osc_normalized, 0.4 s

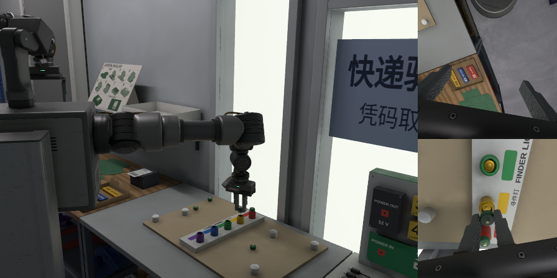R 324 -689 100, 5 -5 -100, 67 74 0, 22. L 456 28 540, 0 0 -100, 0 100 0, 110. Base. Camera -973 -304 737, 95 -19 -25, -19 -98 0

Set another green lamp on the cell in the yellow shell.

[0.001, -0.002, -0.090, 0.000, 0.000, 0.000, 0.70, 0.000, 0.000, 0.000, 0.000, 0.000, 0.000, -1.00, 0.000, 0.000, 0.000]
